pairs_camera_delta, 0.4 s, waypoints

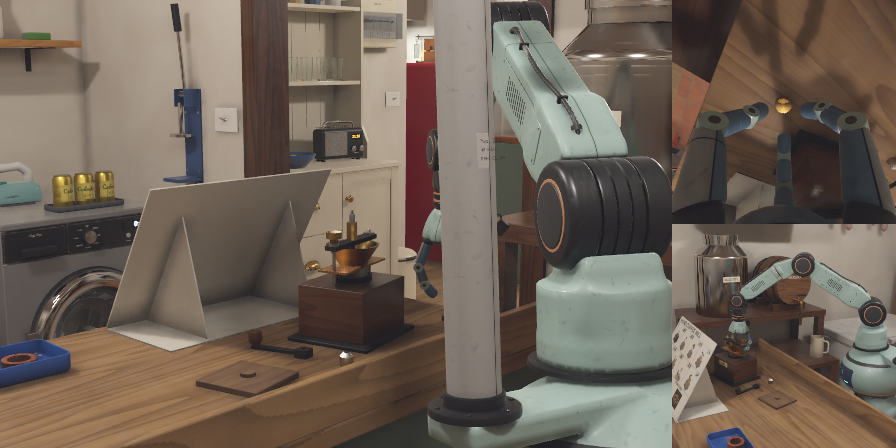R 202 118 1652, 1 99 17, -62 14 -77, 42, tips 0 -29 146, 25 15 146, -25 14 146. Base. Camera 457, -1 -99 -17

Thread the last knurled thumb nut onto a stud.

position x=-1 y=+46 z=+9 rotation rx=+0.0 ry=+0.1 rz=+0.0 grip=+1 thumb thumb_x=+0 thumb_y=+0 thumb_z=+0 index index_x=+0 index_y=+0 index_z=+0 middle middle_x=+0 middle_y=+0 middle_z=+0 | base forward=+0 left=+0 turn_left=+0.0
